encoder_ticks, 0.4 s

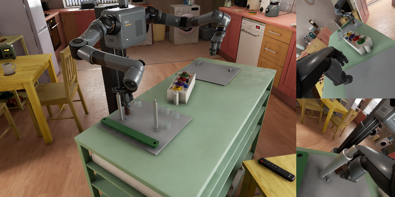R joints 33 75 -42 89 107 -106 -130, 434 -426 928, 0 0 -100, -87 50 0, 24, tips 17 26 123, 25 67 125, 6 65 124, -13 41 65. L joints 42 59 -24 90 99 -85 -52, 595 265 1050, 0 0 -100, -17 98 0, 43, tips 16 -17 124, 26 -76 125, 6 -76 124, -13 -40 66. Torso joints 722. Base. Camera 1159 -1085 1512, -57 66 -49, 77 63 -5
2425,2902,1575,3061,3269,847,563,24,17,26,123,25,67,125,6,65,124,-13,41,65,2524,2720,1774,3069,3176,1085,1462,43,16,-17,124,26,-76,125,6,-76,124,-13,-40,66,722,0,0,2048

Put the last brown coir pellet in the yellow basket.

2440,2932,1602,3090,3307,816,597,8,17,32,122,25,64,124,6,61,123,-13,41,61,2524,2720,1775,3069,3176,1085,1461,43,16,-17,124,27,-76,125,6,-76,124,-13,-40,66,722,0,0,2048
